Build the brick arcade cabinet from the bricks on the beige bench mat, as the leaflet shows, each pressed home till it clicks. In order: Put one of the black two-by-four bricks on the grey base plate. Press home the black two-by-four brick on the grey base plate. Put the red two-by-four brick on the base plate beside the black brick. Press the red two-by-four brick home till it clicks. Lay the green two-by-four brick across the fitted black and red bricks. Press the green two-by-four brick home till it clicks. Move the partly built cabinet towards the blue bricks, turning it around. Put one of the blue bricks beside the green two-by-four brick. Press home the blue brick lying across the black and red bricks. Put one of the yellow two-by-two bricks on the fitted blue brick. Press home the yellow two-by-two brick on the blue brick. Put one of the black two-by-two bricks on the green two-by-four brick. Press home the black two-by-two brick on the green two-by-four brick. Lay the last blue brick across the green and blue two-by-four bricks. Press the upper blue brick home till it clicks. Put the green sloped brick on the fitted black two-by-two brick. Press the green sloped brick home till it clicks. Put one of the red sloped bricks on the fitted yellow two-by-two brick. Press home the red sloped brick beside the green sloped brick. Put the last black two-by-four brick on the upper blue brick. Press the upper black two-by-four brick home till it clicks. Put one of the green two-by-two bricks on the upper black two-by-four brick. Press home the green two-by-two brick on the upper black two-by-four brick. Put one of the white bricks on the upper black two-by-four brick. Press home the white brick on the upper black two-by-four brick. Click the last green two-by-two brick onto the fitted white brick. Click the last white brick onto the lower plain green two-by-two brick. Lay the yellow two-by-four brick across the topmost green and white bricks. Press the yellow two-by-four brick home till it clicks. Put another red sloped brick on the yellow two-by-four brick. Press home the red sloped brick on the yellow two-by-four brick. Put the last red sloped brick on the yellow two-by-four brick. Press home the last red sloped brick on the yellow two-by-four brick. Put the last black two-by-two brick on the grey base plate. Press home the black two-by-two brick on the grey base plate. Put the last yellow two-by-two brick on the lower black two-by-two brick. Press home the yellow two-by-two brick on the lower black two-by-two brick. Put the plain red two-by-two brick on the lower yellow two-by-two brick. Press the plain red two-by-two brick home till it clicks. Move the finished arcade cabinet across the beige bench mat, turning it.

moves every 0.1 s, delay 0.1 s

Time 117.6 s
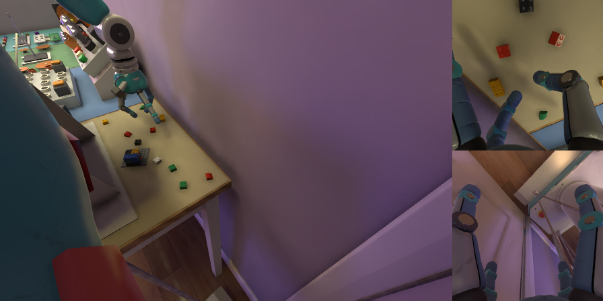C545 R545628197499600499431500572126t500427623i572500623m500572623r428500623e579532149 L431583381499600497443497418021t500517622i594500610m500483622r405500610e408475342 E547545

L483507544502472500500t500503501
L487507533502475500500
L491506522502479500500
L495503511501488500500r498500498
hold
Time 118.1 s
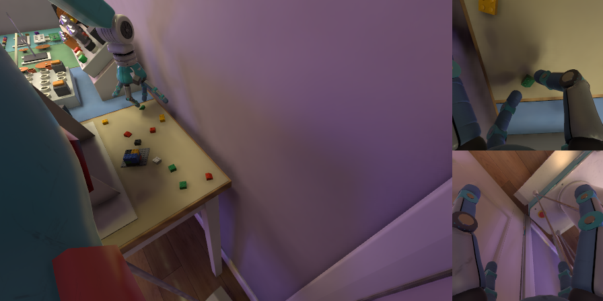C545 R545628197499600499431500572126t500427623i572500623m500572623r428500623e579532149 L424587399500600500484500401026t500520623i596500609m500480623r405500610e415488343 E547545

hold
hold
hold
hold
L499504501500499500500
L499510501
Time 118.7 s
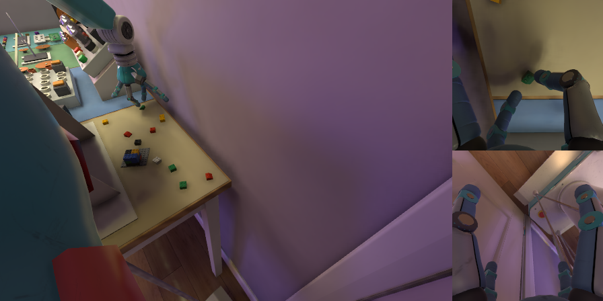C545 R545628197499600499431500572126t500427623i572500623m500572623r428500623e579532149 L424587399500600500486500401026t500520623i596500609m500480623r405500610e416489343 E547545

L499511499
L499508499t500496500m500505499r499500499
L500504499t500490500m500506499
Lm500506500
Lt500495500m500505500r498500498
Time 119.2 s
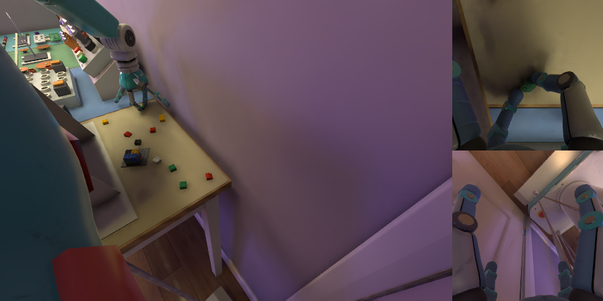C545 R545628197499600499431500572126t500427623i572500623m500572623r428500623e579532149 L424592399500600500486500401014t500512623i596500609m500485623r406500610e418493343 E547545

L499499500t500499500m500501500
Lt500496498i499500501m500505497r499500499
L500498498t500495497i496500503m500506496r501500501
L501494492500504500500t500494497i495500504m500507496r503500502e492484502
L503489483501509500500i495500504m500507497r503500503
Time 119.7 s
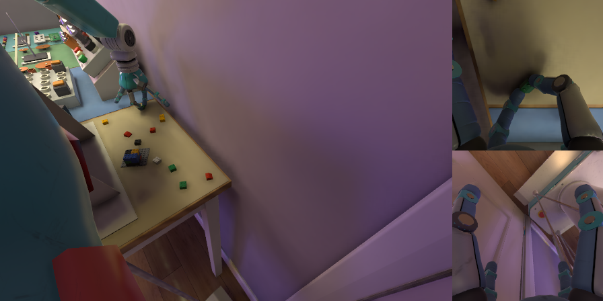C545 R545628197499600499431500572126t500427623i572500623m500572623r428500623e579532149 L424591398500600500484500401012t500511623i593500611m500486623r407500612e417490343 E547545

L505487470501516500500i496500503r503500502
L507487460500522500500i496500503r504500503
L509488452499526500500i496500503r504500503
L511489447499529500500i496500503r504500503
L511490445500530500500i496500503
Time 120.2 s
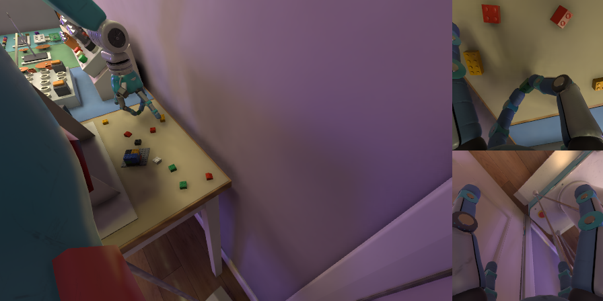C545 R545628197499600499431500572126t500427623i572500623m500572623r428500623e579532149 L428585376499600500445500417012t500511623i587500615m500486623r413500616e405472341 E547545

L511491445500530499500i496500503
L511492445499531499500
L510494446499532500500
L509495450500531500500
L508497456500529500500
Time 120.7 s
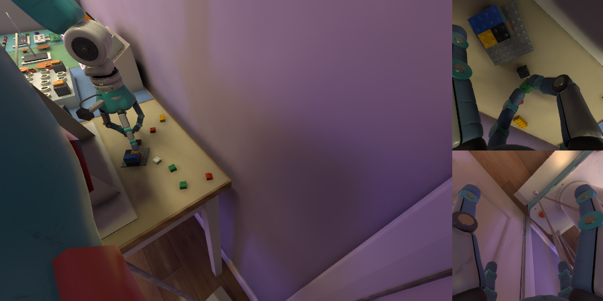C545 R545628197499600499431500572126t500427623i572500623m500572623r428500623e579532149 L434581347500600500408500461012t500511623i584500618m500486623r414500617e400465338 E547545

L506499467500526500500
L505501477500523500500
L502501488499514500500
L501500496
hold
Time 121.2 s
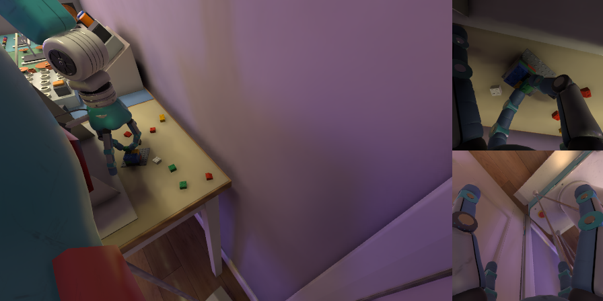C545 R545628197499600499431500572126t500427623i572500623m500572623r428500623e579532149 L436582336500600500400500492012t500511623i584500618m500486623r414500617e399466338 E547545

L500499500
hold
L499502499501501500500
L499504499501502500500
L499504499
L499502499
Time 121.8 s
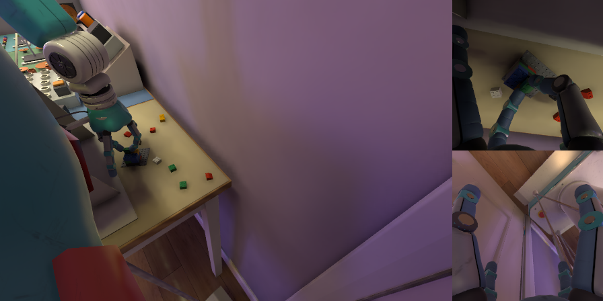C545 R545628197499600499431500572126t500427623i572500623m500572623r428500623e579532149 L436583336500600500400500494012t500511623i584500618m500486623r414500617e399467338 E547545

L499501499
hold
hold
L499498500
L499497500
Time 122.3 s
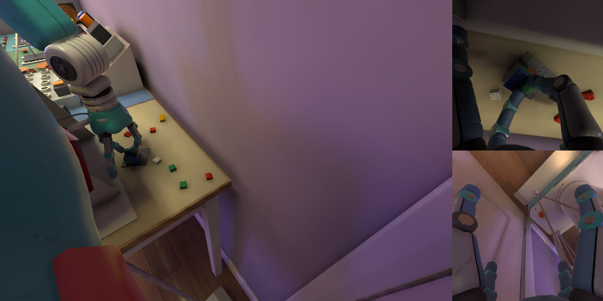C545 R545628197499600499431500572126t500427623i572500623m500572623r428500623e579532149 L436584336500600500400500494012t500511623i584500618m500486623r414500617e399467338 E547545

hold
hold
L499500500
L499501500
hold
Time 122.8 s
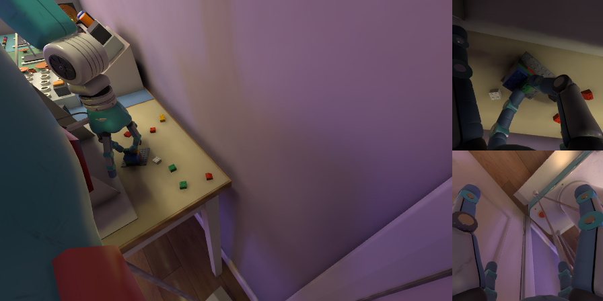C545 R545628197499600499431500572126t500427623i572500623m500572623r428500623e579532149 L436583336500600500400500494012t500511623i584500618m500486623r414500617e399467338 E547545

hold
L500499500
L500497500
hold
L501498499
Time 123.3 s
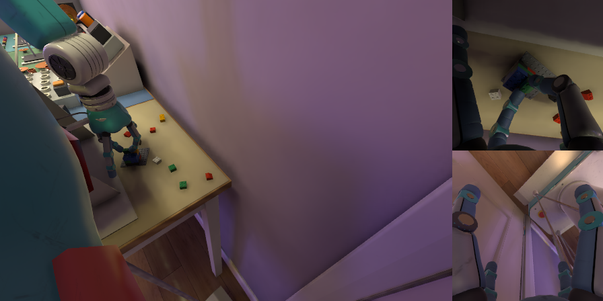C545 R545628197499600499431500572126t500427623i572500623m500572623r428500623e579532149 L436583336500600500400500494012t500511623i584500618m500486623r414500617e399467338 E547545

L501500499
L500502500
hold
hold
L500499500
L500498500t500497499m500506498
